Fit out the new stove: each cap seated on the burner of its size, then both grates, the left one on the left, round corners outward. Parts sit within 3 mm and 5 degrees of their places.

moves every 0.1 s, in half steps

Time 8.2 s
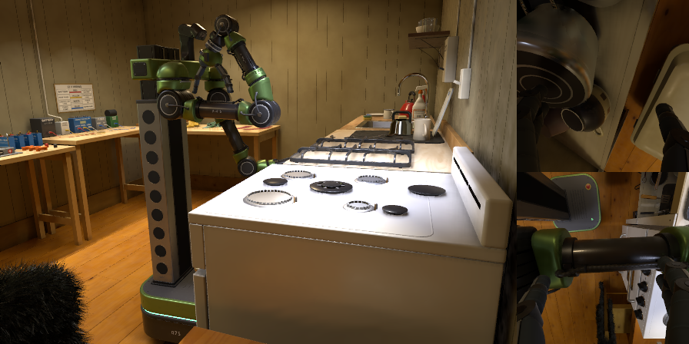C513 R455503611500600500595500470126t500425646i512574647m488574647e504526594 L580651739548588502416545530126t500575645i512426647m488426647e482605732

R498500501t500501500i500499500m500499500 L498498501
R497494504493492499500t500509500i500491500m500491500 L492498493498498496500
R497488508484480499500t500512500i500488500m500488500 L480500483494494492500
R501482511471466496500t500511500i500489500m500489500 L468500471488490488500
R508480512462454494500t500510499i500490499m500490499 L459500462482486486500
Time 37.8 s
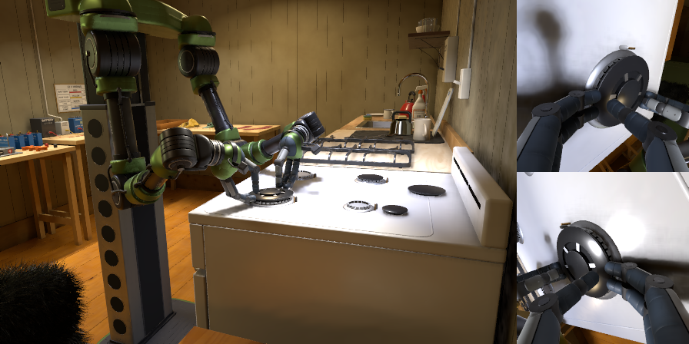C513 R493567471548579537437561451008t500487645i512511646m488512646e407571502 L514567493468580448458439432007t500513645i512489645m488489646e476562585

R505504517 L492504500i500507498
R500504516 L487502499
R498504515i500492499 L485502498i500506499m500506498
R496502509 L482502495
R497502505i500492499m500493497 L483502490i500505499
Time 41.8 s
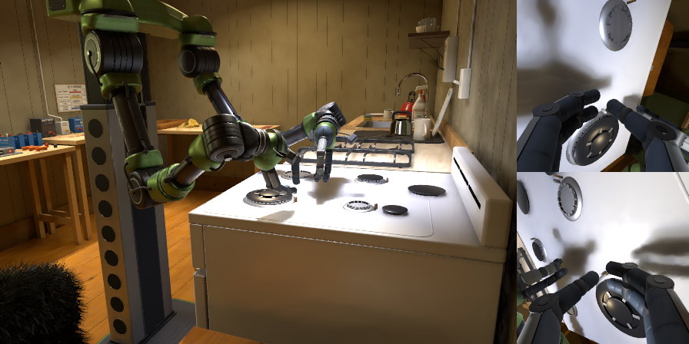C513 R521559459547578540440562450008t500487645i512512646m488512646e426565484 L542559481483579441479438424008t500513645i512488646m488487647e488554578

R641494455499496498500 L624496437498458499500
R641498455499496498500 L624498437498458499500
R641500455 L624502437498458499500
R639504455499498498500 L624504437499458498500
R637506456499498498500 L622506437499458498500
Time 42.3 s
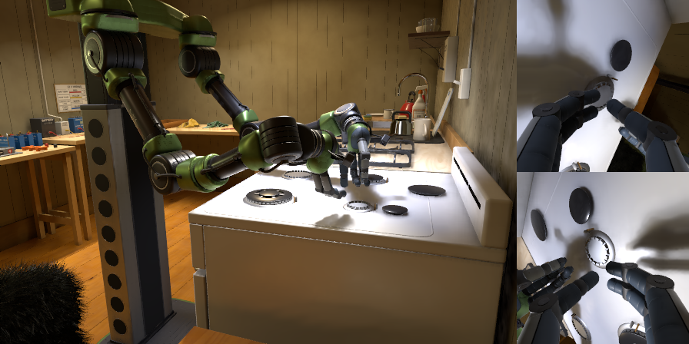C513 R548559450546578542442563448008t500487645i512512646m488512646e445552472 L566559469499578438500438422008t500513645i512488646m488487647e498543571

R631508458499496498500 L616508441499460498500
R620508461 L605508446499462498500
R597506469 L586508458499470498500
R572506476 L564506470499476498500
R542502488 L537502484
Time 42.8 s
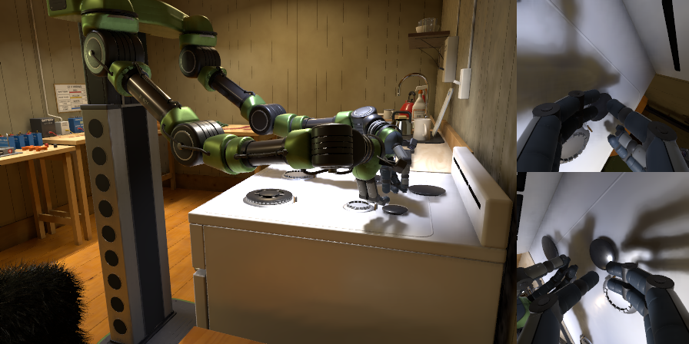C513 R568561443546578543443563447008t500487645i512512646m488512646e462532463 L584561460512578439516438424008t500513645i512488646m488487647e506528562

R522500496 L517500493
R506498500 L504498499499496498500
hold
hold
hold
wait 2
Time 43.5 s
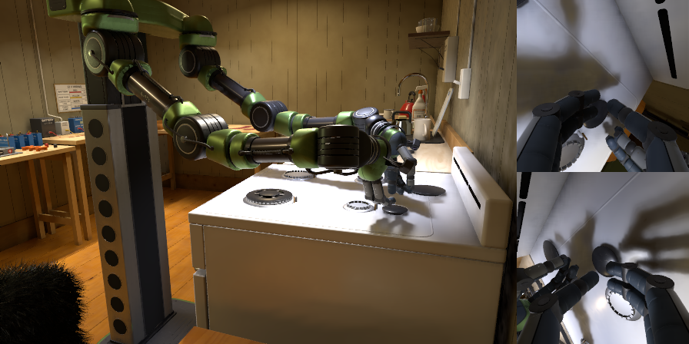C513 R570561442546578543443563447008t500487645i512512646m488512646e465529462 L586561459514578439518437424008t500513645i512488646m488487647e507526561

R497496505
L495494505
hold
R497496505
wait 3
R499512502 L496510501
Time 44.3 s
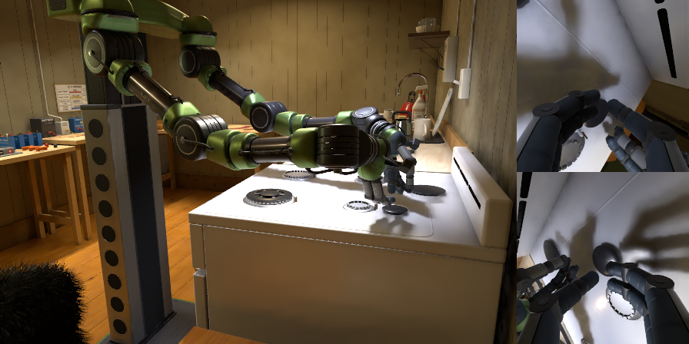C513 R570561442546578543443563447008t500487645i512512646m488512646e464529462 L586561459514578439517437424008t500513645i512488646m488487647e507526561

R499526502 L496526499
R501540504 L496540499
R501544504 L496544499
R503538510 L493536496
R506526515 L490524492
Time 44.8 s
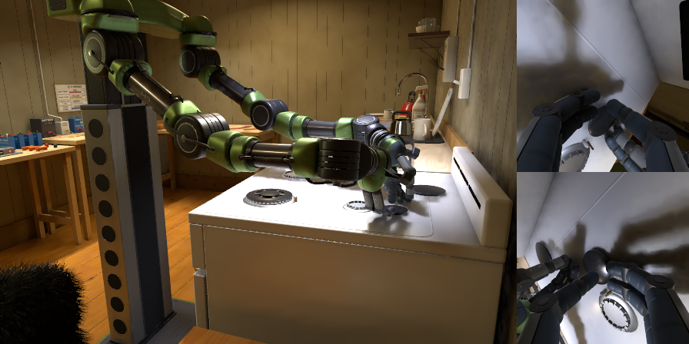C513 R570568443546578543443563447008t500487645i512512646m488512646e465528462 L586568458514578439518437424008t500513645i512488646m488487647e507524560

R508512521 L484512488
R510502522 L482502488
R507488517 L485488492
R504474515 L486474495
R495456518m500499500 L478456502
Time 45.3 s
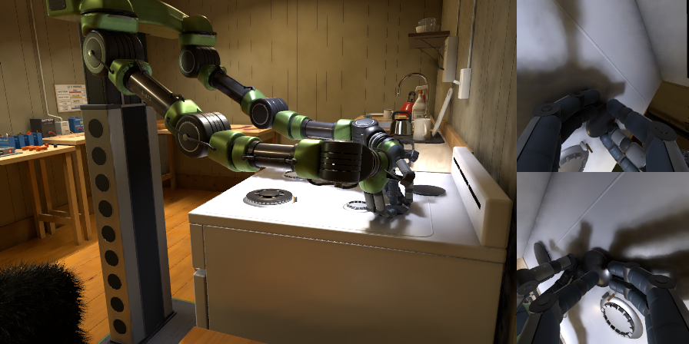C513 R572568444546578542443563447011t500487645i512515647m488514647e466528463 L584568456515578439517437424009t500513645i512488646m488486647e507523559

R479444522m500498500 L468444511
R453448534i500496500 L444446524m500504499
R428462547m500495499 L421460538
R413480555502498499500i500494499 L407478546m500506498
R412492555m500494498 L405492547m500507498
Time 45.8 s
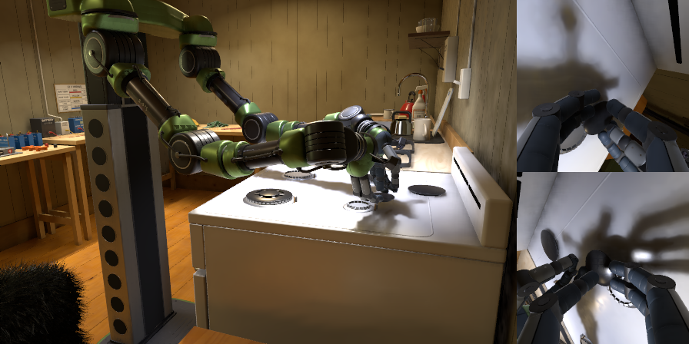C513 R564560449546578542443562447012t500487645i512516648m488516648e458540468 L576560460515578439517438424010t500513645i512488646m488483648e499538564

R430506546i500493498m500493498 L423506538
R451516534i500493498 L443516526m500508497
R473516524i500492497m500493497 L466518513m500509497
Rm500493497 Lm500510497
R497504511m500493497
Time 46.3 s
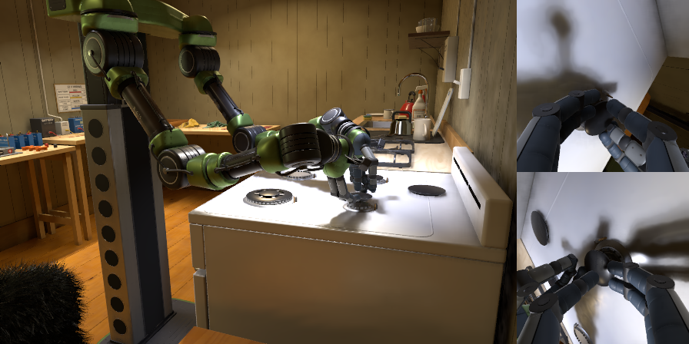C513 R554563455546578542443562447010t500487645i512514647m488514647e450549473 L566563466515578439517438424010t500513645i512488646m488484647e491547569

Ri500493498m500493498 Lm500510497
Ri500493498 L491498498m500510497
Rm500493498 Lm500511496
hold
hold
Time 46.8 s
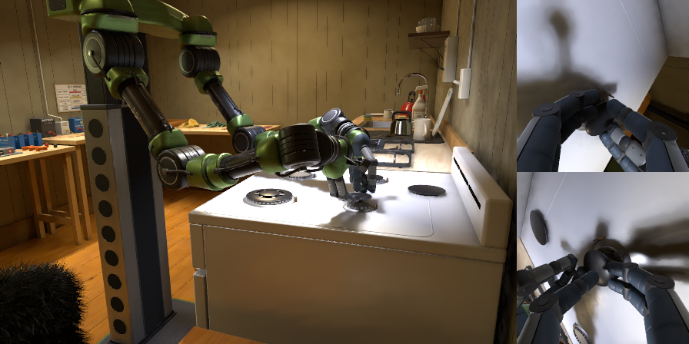C513 R554563455546578542443562447009t500487645i512513647m488513647e450549473 L566563466515578439517438424009t500513645i512488646m488486647e491548570

Ri500492498m500493498 Lm500510497
L491500496m500510497
R502508508 L490508494m500511497
R502518506 L490518494
R502524506 L490524492
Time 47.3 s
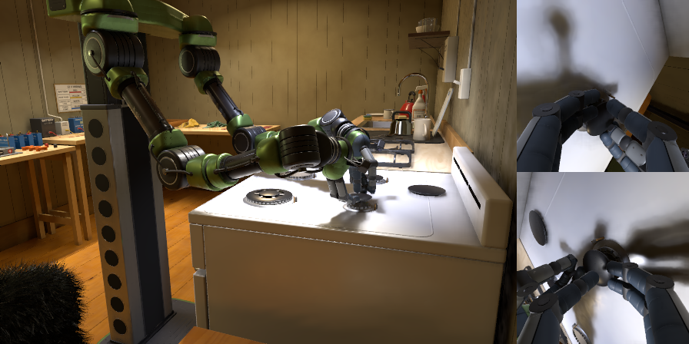C513 R554564454546578542443562447009t500487645i512513647m488513647e450549473 L566564466515578439517438424008t500513645i512488646m488487647e491548570

R502524508m500493497 L492526494
R507518509 L496518493
R509510510i500492498 L498510494
R510506512 L499506496
R509504516 L496506499m500507498
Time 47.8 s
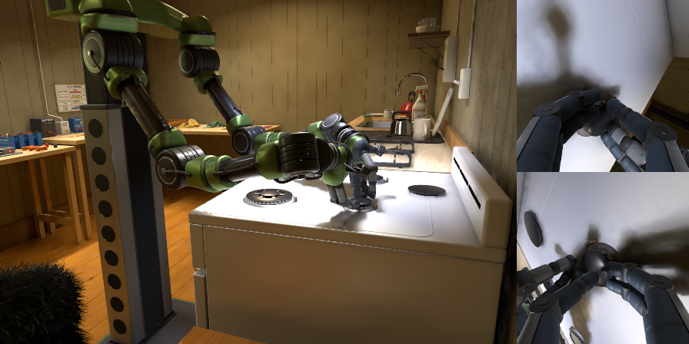C513 R554567454546578542443563447007t500487645i512511646m488511646e450549473 L566566466515578439517438424007t500513645i512488646m488490646e491548570

R503504518 L492506500
R501504518i500495499m500495498 L487506499
R496504516i500495500 L484504496m500505499
R495504512m500496498 L483502492
R496504507 L484502488m500502500
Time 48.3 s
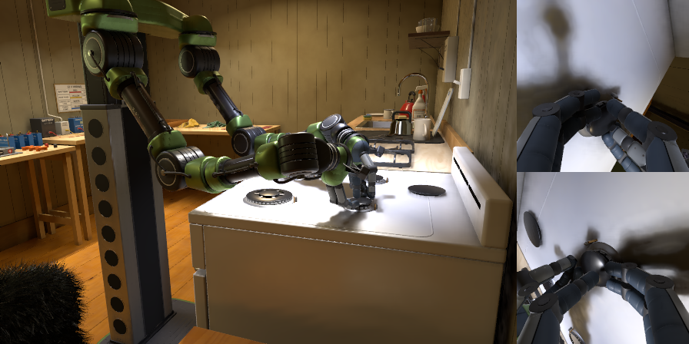C513 R553567454546578542443562447007t500487645i512511645m488511646e449550473 L566567466515578439517438424006t500513645i512488646m488492645e490548570

R499502504i500496501m500496499 L488502485
R505502503m500496499 L491502484m500501500
R509500504 L498500486
R513502509 L502502491m500504499
R513502511i500496499m500496498 L503504497
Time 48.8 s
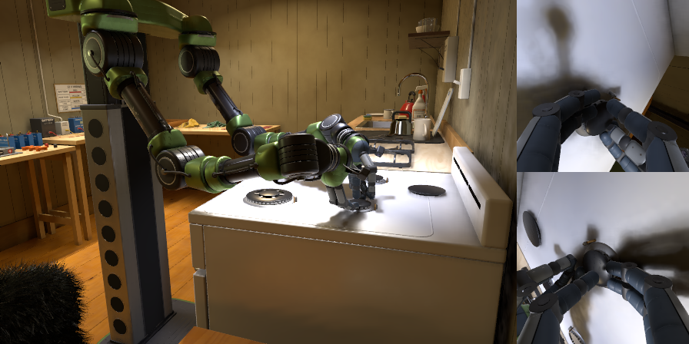C513 R553567454546578542443563447008t500487645i512512647m488512647e450549473 L566567465515578439517438424009t500513645i512488646m488486647e491548569

R509502512 L498504499m500506499
R503502512 L496504499m500507499
R497502505 L500504506498500501500
R491500496 L504502513m500507499
R490488492 L509490516
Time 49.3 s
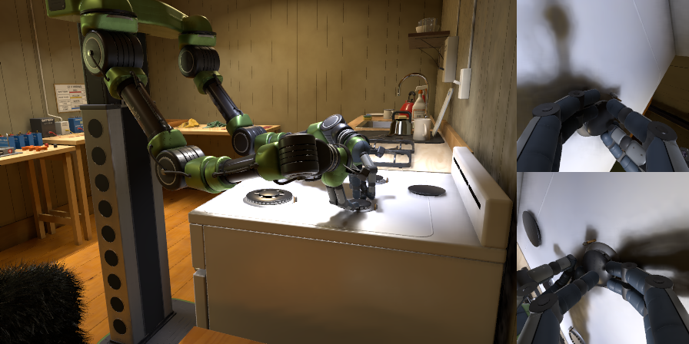C513 R553567454546578543443563447007t500487645i512511646m488511646e450550473 L566567466514578439517438424008t500513645i512488646m488489647e491548570

R489474489 L509474516
R490462492i500500499m500501500 L506462513m500501500
R491458496i500503500m500503501 L501458510m500496500
R494468500 L500468506m500495501
R498480501i500503501 L499480504
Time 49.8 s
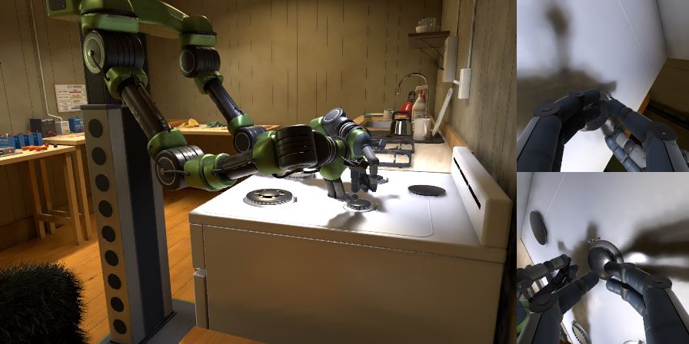C513 R552562452546578543443563447007t500487645i512511646m488511646e450549472 L567562468514578439517437424007t500513645i512488646m488490646e492548570

hold
hold
hold
hold
R508496508500502500500 L509496510500498500500
R522494513500506500500 L524494518
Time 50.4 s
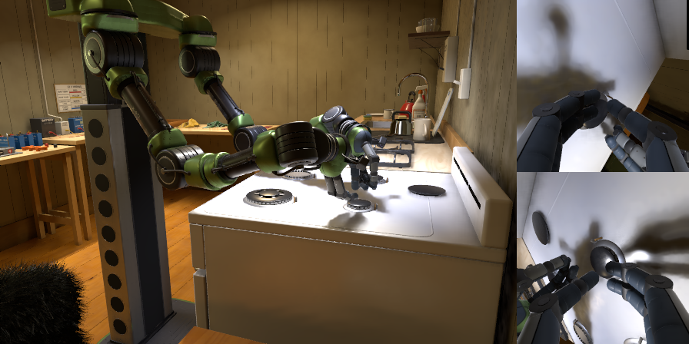C513 R552561452546578543443563447008t500487645i512512647m488512646e450549471 L568561468514578439517437424008t500513645i512488646m488488647e492547570

R543490519498510501500 L546490531500494500500
R563488526498516501500 L566488544500492500500
R582486535498520501500 L584486558500488500500
R596486540500524500500 L597486567500486500500
R605488544500526500500 L607488572500486500500
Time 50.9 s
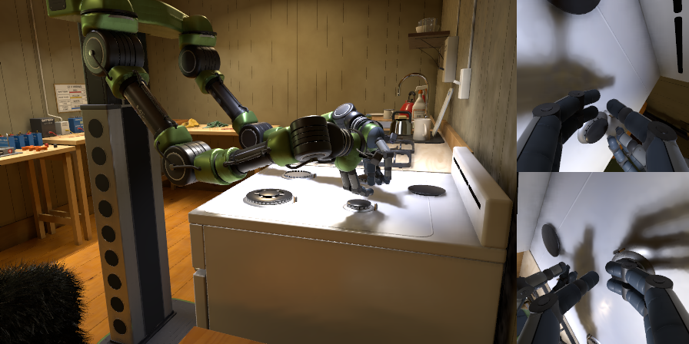C513 R564559456549578538438562453008t500487645i512512647m488512646e455546474 L580559475517578440522437425008t500513645i512488646m488488647e498544572

R610490544498528501500 L610490576502486499500
R614494543498528501500 L613496579502486499500
R616496543498530501500 L613498579502484499500
R616502543498530501500 L611502579500484500500
R616506543498530501500 L609506578500484500500
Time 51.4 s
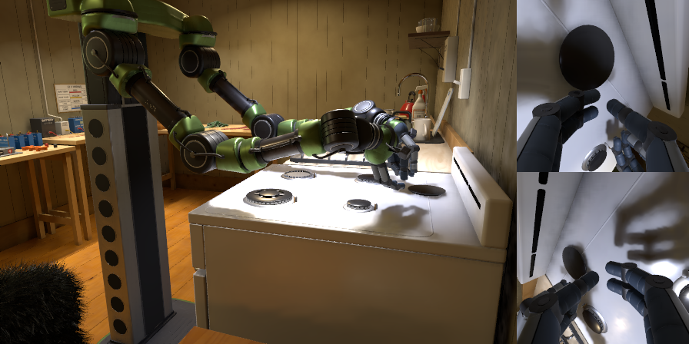C513 R586559464555579529430562465008t500487645i512512647m488512646e466539479 L602559489523578442529438427008t500513645i512488646m488488647e508537576

R609508541498528499500 L601508574500486500500
R599510537498524499500 L591508566502486499500
R581510530499520498500 L571508555502488499500
R560506523500516500500 L553506541
R535504513 L530504527
